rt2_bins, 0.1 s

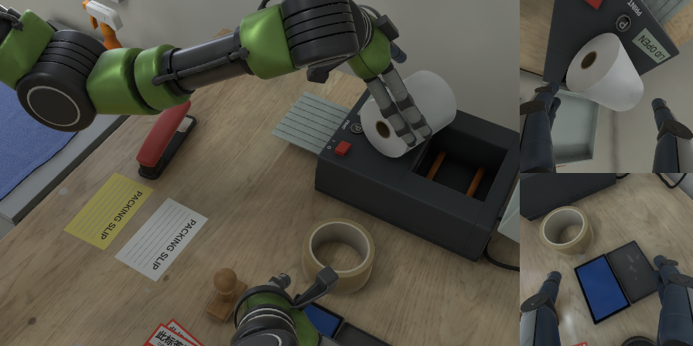R 579 -232 66, 56 26 -79, 40 -92 -2, 126, tips 0 -75 146, 12 74 147, -12 74 147. L 775 20 176, 62 -10 -78, 22 97 6, 126, tips 0 75 145, 12 -74 147, -12 -74 146. Camera 432 -534 748, 15 62 -77, 97 -24 0

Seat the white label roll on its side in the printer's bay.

0 128 128 128 128 128 128 0 128 128 128 128 128 128 128 128 128 129 130 129 128 131 114 0 128 128 128 128 128 128 128 128 128
